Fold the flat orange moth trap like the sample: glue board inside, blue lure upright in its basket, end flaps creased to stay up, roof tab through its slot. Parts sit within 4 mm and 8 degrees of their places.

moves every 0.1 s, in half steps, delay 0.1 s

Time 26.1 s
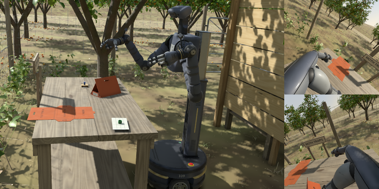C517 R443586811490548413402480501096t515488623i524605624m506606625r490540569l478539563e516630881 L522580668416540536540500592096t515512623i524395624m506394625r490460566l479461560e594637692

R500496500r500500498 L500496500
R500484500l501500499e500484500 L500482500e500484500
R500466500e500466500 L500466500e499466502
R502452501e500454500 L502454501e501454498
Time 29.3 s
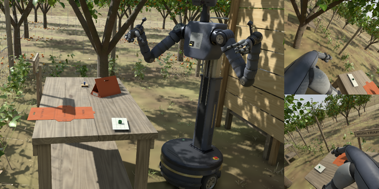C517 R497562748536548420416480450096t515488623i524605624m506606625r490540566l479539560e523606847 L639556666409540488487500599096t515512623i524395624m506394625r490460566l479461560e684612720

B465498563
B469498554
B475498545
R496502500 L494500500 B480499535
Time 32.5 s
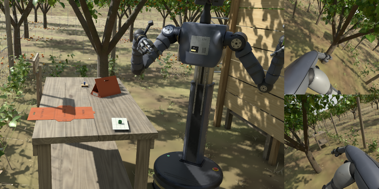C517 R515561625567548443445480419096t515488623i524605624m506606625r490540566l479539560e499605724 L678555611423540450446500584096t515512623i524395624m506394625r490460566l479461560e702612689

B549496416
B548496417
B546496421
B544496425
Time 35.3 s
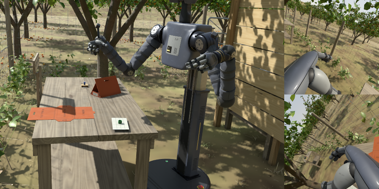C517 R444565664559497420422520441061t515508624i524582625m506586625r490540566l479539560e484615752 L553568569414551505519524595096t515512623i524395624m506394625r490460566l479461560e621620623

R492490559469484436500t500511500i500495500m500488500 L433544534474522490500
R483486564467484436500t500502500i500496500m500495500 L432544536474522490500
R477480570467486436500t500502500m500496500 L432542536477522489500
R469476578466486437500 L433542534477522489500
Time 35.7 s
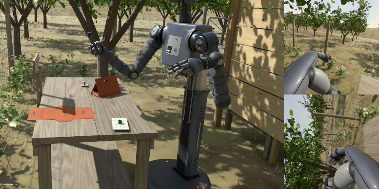C517 R441560678555451433444538426040t515519624i524574625m506574625r490540566l479539560e491620752 L539578576420559508537539584096t515512623i524395624m506394625r490460566l479461560e619623630

R463474584464484439500t501510498i500495499m500494498r500501498l500500498 L433542534477522489500
R456472590464484439500t500502500i500499500m500499500r500501500l500500499 L432542536476522491500
R449468596464484439500t500509498i500495499m500495499r500500498l500500498e509504499 L433542538476522491500
R444466600465484441500t499497501i500502501m500502501r500500501l500500501 L433542538477520489500
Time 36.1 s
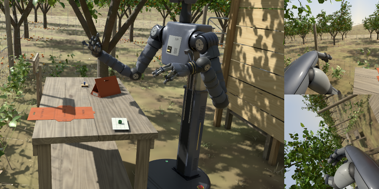C517 R432553697530416454471538412032t516524624i524570625m506571625r490540565l479539559e496622753 L524588584427567510554549569096t515512623i524395624m506394625r490460566l479461560e617624631

R440464599464484443500 L433540538477520489500
R436464597465484446500 L433540540476522491500e477504493
R435464595465484448500 L435540541476522491500
R429464593464488449500 L435542541477520489500
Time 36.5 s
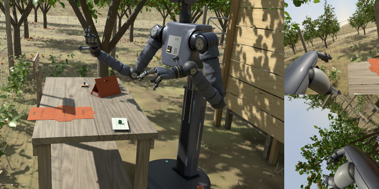C517 R417545719495402479495521402035t515522624i524572626m506572625r490540566l479539560e495621755 L510597592434575508567554550096t515512623i524395624m506394625r490460566l479461560e613625630

R422468590462494449500 L435540541478520489500
R418476584458500447500 L434540543478520491500
R414488582457506446500 L434540543478520491500
R413504580458508443500 L434540543478520491500
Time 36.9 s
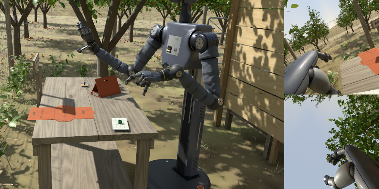C517 R401539737463407502502497400035t515522624i524572626m506572625r490540566l479539560e491619757 L497605600440580505577555532096t515512623i524395624m506394625r490460566l479461560e606625627

R412518577461508442500 L434540543478520491500e452504490
R415540568464510439500 L436540544478520489500e449502493
R422562557469510436500 L435540545478520489500e447500492
R435586539480512436500 L435538545478520491500e447498492
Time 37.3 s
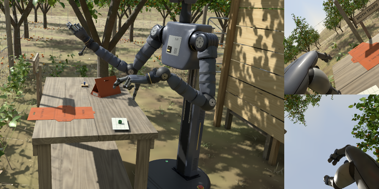C517 R378546755426441531486468406035t515522624i524572626m506572625r490540566l479539560e489617763 L481615610448585499585552509096t515512623i524395624m506394625r490460566l479461560e596626624

R449602527490512438500 L437538546478520491500
R465616518499512442500 L437538546478520491500
R478622517507510445500 L437540546478520489500
R490624520510510446500 L437540546478520489500
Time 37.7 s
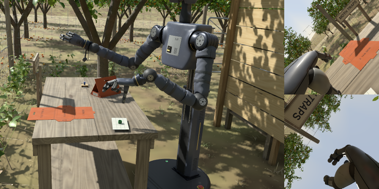C517 R367570762411479541465474410035t515522624i524572626m506572625r490540566l479539560e491609785 L468624619453588492588545487096t515512623i524395624m506394625r490460566l479461560e585625623

R501620524514512448500 L437540546480518492500
R511604526517512445500 L436538548480518492500e439480487
R518584526520510443500 L436538548480520492500e437468469
R526570532521508442500 L437538546478520491500e433462469
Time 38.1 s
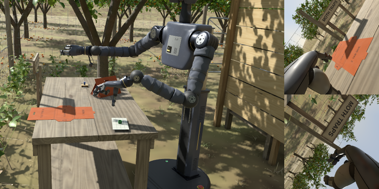C517 R368594767412509548452501412035t515522625i524572626m506572625r490540566l479539560e490589805 L454632629459589483588535468096t515512623i524395624m506394625r490460566l479461560e571622621

R535566537519508441500 L439540547480518490500e428460476
R540560541508512441500 L438538549480518490500e425462494
R540560541496520445500 L438538549480520492500
R541556538485530451500 L437538551480520492500
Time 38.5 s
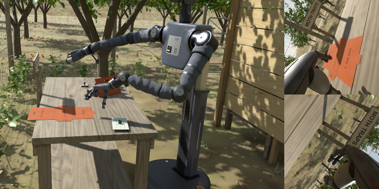C517 R376610776427538556452530418035t515522625i524572626m506572625r490540566l479539560e485565813 L440641639462589475585522451096t515512623i524395624m506394625r490460566l479461560e556614617

R540554535476538458500 L437540551480518490500
R538550534470540462500 L437538551480518492500
R536548534467538463500 L444536549481518493500e426450540
R535544531462536466500 L467522530489512496500e451460520
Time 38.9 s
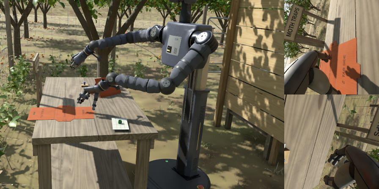C517 R385622784459566562441533426035t515522625i524572626m506572625r490540566l479539560e484564812 L427649649464587466578508438096t515512623i524395624m506394625r490460566l479461560e539607625

R531540529459534467500 Le483484504
R530538527457530468500 L501500498
R527536524452524470500
R522536521447520475500
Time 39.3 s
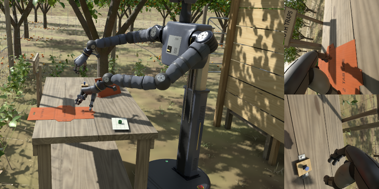C517 R392631789488587548433529432035t515522624i524572626m506572625r490540566l479539560e484564812 L424651651464586465576505435096t515512623i524395624m506394625r490460566l479461560e533602628

R518536520446516479500
R516534515456510485500
R512528507471506491500 L502500501
R508516501486504497500
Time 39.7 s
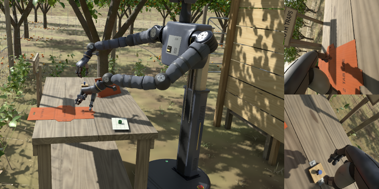C517 R397639792507599514429515432035t515522625i524572626m506572625r490540566l479539560e485569812 L423651651464587465576505435096t515512623i524395624m506394625r490460566l479461560e533602628

hold
hold
R500500500
L500502500
L499514497e494496498
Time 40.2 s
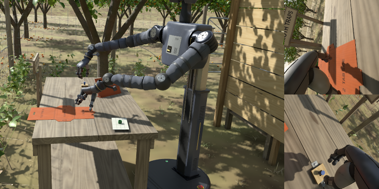C517 R398641792508599508428512432035t515522624i524572626m506572625r490540566l479539560e485571811 L424651651464587465576505435096t515512623i524395624m506394625r490460566l479461560e533602628

L499526497e490490494
L499528497e490492498
L499524497500500500500e493492502
L500520500e495494502
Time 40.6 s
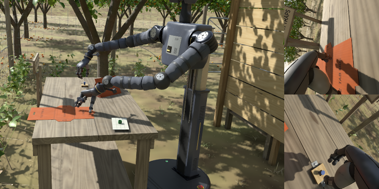C517 R398641792508599508428512432035t515522625i524572626m506572625r490540566l479539560e485571811 L423655651464587465576505435096t515512623i524395624m506394625r490460566l479461560e532600627

L500514500e496494500
L502508501e496498499
hold
L501502498i500499500
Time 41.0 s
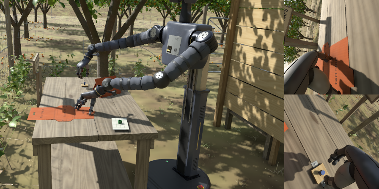C517 R398641793508599508428512432035t515522625i524572626m506572625r490540566l479539560e485571811 L423658651464587465576505435096t514513623i524395624m506394625r490460566l479461560e531599627

hold
L503502499
L514502503t502499500e507504488
L529504507e517508474
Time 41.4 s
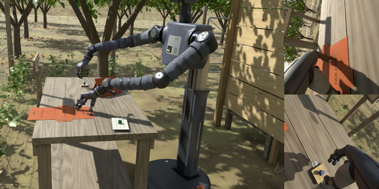C517 R398641792508599508428512432035t515522625i524572626m506572625r490540566l479539560e485571811 L423658651464587465576505435096t514513623i523394624m506394625r490460566l479461560e531599627

L549504513500498500500e533520466
L568504518
L584504522t501500501
L594502524t502500501
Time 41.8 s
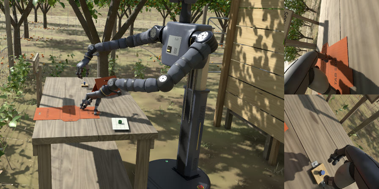C517 R398641792508599508428512432035t515522625i524572626m506572625r490540566l479539560e485571811 L433659654465586464576505436096t514512623i523394624m506394625r490460566l479461560e538603621

L599502526501498498500t505500500i501500500
L602502529
L604504530i502499500
L604504530500498500500e580540499
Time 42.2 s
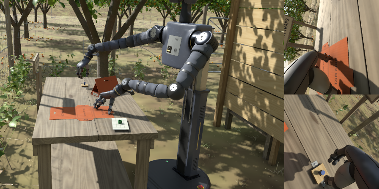C517 R398641792509599508428512432035t515522624i524572626m506572625r490540566l479539560e485571811 L453658660465587464577505436096t515513623i523395624m506394625r490460566l479461560e553612615

L603504527
L597502525498498499500
L586502523t503500500
L574504520500498500500
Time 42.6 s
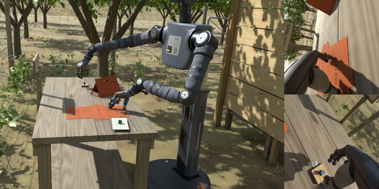C517 R398641793508599508428512432035t515522624i524572626m506572625r490540566l479539560e485571811 L472658665465587464577505437096t516512623i524394624m506394625r490460566l479461560e569619615

L556504516t502501499i500501500
L539502511t502502498
L519502505t502504498
Lt502504498
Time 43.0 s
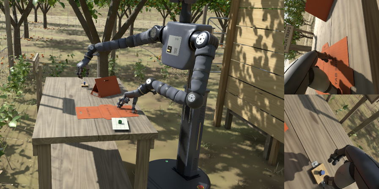C517 R398641792508599508428512432035t515522625i524572626m506572625r490540566l479539560e485571811 L486658669466586463578505438096t516513622i524394624m506394625r490460566l479461560e578621615

Li500501501
Lt500502500i500502501
Lt499501500i500501500
Lt499492502i500505502m500502500
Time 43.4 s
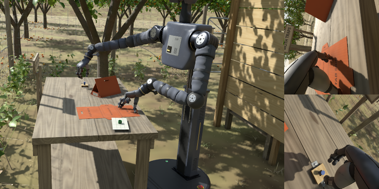C517 R398641792508599508428512432035t515522625i524572626m506572625r490540566l479539560e485571811 L487658670466586463578505438096t517516620i523394624m506394625r490460566l479461560e579621616

L501492498t499483503i500514501m500511500
L499478497t499482504i500516502m500512500
L495472479501500498500t499486503i501512500m500512500
L493476457503500497500t499491501i501509499m500512500
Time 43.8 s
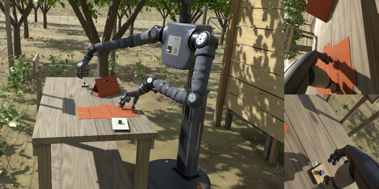C517 R398641792508599508428512432035t515522625i524572626m506572625r490540566l479539560e485571811 L487656669466587463578504438080t516501624i523409626m506404625r490460566l479461560e578621615

L492482439503502497500t499497499i500510500m500512500
L492482432503502497500t500499498i500511500m500512500
L492482432504502495500t500492499i500511500m500512500
L492484432504502495500t500489500i500505500m500505500e502460445
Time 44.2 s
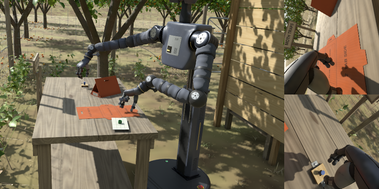C517 R398641792508599508428512432035t515522624i524572626m506572625r490540566l479539560e485571811 L486652656468588466578504437060t515495625i524420626m506419625r490460566l479461560e579616606

L491484434504502495500t500489500i500504500m500505500
L492484432505502493500t500497500i500503500m500503500l500500499
L493484431505502493500t501483497i499511498m500512497r500499498l500500498
L493484431505502493500t500497500i500500499m500501500r500499500l500500499
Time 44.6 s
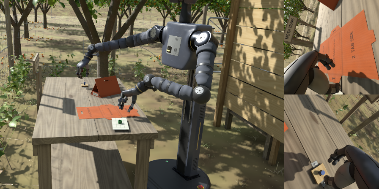C517 R398641792508599508428512432035t515522624i524572626m506572625r490540566l479539560e485571811 L484648642471591469577503436043t515484624i524426626m506425625r490460566l479461560e580607595

L494486433505502493500i500497500r500500501
L494484433506502491500r500500501l500500501
L495484431507504492500
L493484431508504490500
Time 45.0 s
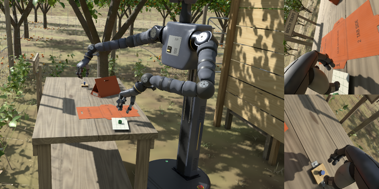C517 R398641792508599508428512432035t515522625i524572626m506572625r490540566l479539560e485571811 L483645628476593473576501434040t515480624i524426625m506426625r490460566l479461559e581598587

L493486431509504488500
L491486434509504488500
L494490455507502492500
hold
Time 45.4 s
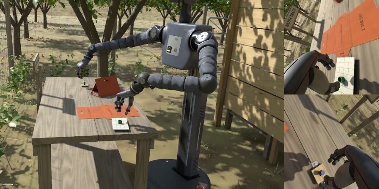C517 R398641792508599508428512432035t515522625i524572626m506572625r490540566l479539560e485571811 L482642614482596480574500432040t515481625i524425625m506426625r490460566l478461559e582590581

hold
hold
L502500501
R500500500t500503500i500496500m500498500 Lt500496500i500502500m500503500
R503514503501500498500t500506500i500494500m500495500 L497516497501502498500i500501500m500502500
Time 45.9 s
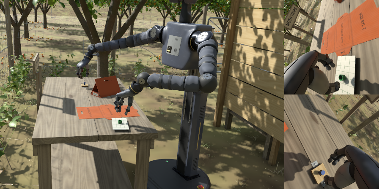C517 R398641792508599508428512432035t515522625i524572626m506572625r490540566l479539560e485571811 L482642613483597481574500432040t515481625i524425625m506426625r490460566l478461560e581589580

R506534507 L494536493t501487497i499505499m500506498r500500498l500500499
R506544507t500503500m500499500 L493546491t500499500i500501500m500501500r500501500l501500500
R504542506t501508498i500496499m500497499r500500499l500500499 L495544491t500491498i500504499m500504499r500500499l501500499
R503534503t500501500i500500499m500498500r500499500l501500500 L496534494t499505501i501499501m500499501r500500501l500500501
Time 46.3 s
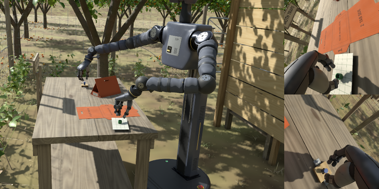C517 R399647794509599508428513432025t515527625i524566626m506568625r490540566l479539560e485575810 L481648612483597481573499432027t516472623i523429625m506430624r490460565l478461559e580591581

R504526501t500499500i500501500r500500501 L497526497i500501501
R502514501r500500501 L496514499i500500501
hold
hold
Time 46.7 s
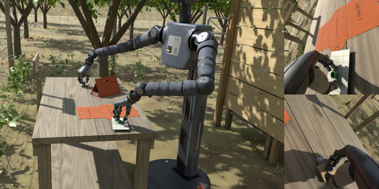C517 R399653794509599509428513432023t515528624i524566625m506566625r490540566l479539560e485579808 L480654611483597481573499432032t515476624i524429626m506430625r490460566l478461560e579593583

hold
Rt500505500i500494500m500495500 Lt500495500i500506500m500505500
hold
Rt500505500i500494500m500495500 Li500506500
Rt500504500i500494500m500495500 Lt500496500i500506500m500505500
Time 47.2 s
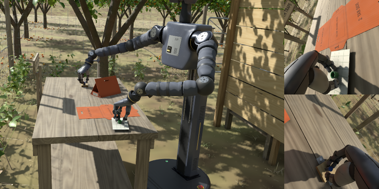C517 R399653794509599509428513432015t515531624i524562626m506562625r490540566l479539560e485579808 L480654611483597481573499432024t515473624i524435626m506434625r490460566l478461560e579593583

Rt500504500m500495500 Lt500497500i500506500m500505500
Rt500504500 Lt500497500i500506499m500505500
Rt500501499i500498499m500499499 Lt500497500i500507499m500505500
Rt500505498i499496498m500498498r500500498l500500499 Lt500501500i500506500m500505500
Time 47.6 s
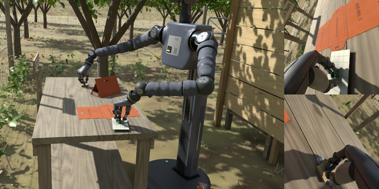C517 R399653794509599509428513432008t515534625i524557626m506558626r490540566l479539560e485579808 L480654611483597481573499432016t515470624i524440626m506438625r490460566l478461560e579593583

Rt501507497i499496498m500497498r500500497l500500497 Lt500499500i499500500m501500500
Rt501507498 Lt501494499i499500499m500501499r500500499l501500499
Rr500500497 Lt502488497i499501498m500502498r500500497l501500497
Rr500500497l501500498 Lt502487496i499504498m500505497
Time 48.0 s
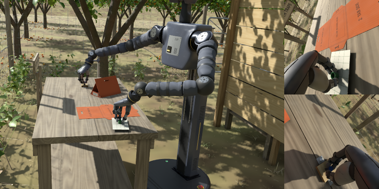C517 R399653794509599509428513432006t515535623i523556625m506557625r490540564l479539557e485578808 L480654611483597481573499432014t515470624i523442625m506440626r490460566l479461559e579593583

R500498500l501500498 L501498498t501490497i499506498r500500497
R500492500r500500497l501500498 L500494500t500490497i499507498m500507497r500500497l501500498
R500484500r500500497l500500498 L500486500l501500498
R500478500 L500478500r500500497l501500498
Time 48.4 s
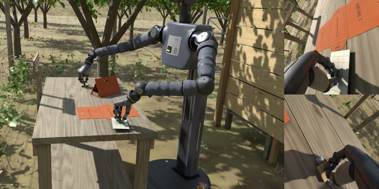C517 R399652794509599509428513432006t515535624i523556625m506557625r490540561l479539555e485578808 L480653611483597481573499432012t515468624i524442625m506440625r490460562l479461556e580593583

R500472500r500501498l500500498 L495476513r500500497l500500498
R502466501 L482488551500496500500
R502466484500496500500 L473500586500492500500i499504499r500499497l500500498
R504470446498486499500t500506498r499501499l500501499 L467504601500492500500
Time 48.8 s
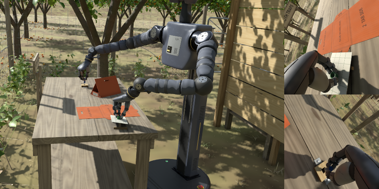C517 R399645794509599509428513432006t515535624i523556625m506557625r491541558l479539553e486574810 L477650618484597481574499433011t515468624i524444625m506440625r490460559l479461554e577593583

R507472410498478499500 L467504601500492500500t500493499i500502500m500505499l500499498
R507472395500474500500 L469504595500492500500t500493498r499499499
R509474394500474500500r500501499l500501499 L470506593499492502500m499505498
R513478396500474500500 L467504595499490502500t500492498m499506497r499499499l500499499
